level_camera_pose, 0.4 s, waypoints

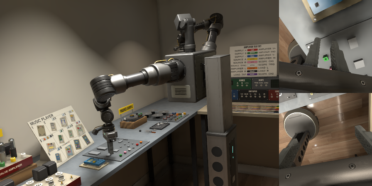R 340 188 2249, 0 100 0, 55 0 84, 110. L -215 571 1533, -1 100 0, -37 0 93, 21. Base. Camera 623, -2 16 99, 100 9 0
R585547812500600500555500584110 L446643633499600500463500593021 B500500500

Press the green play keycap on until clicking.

L458644642500600500421500561021
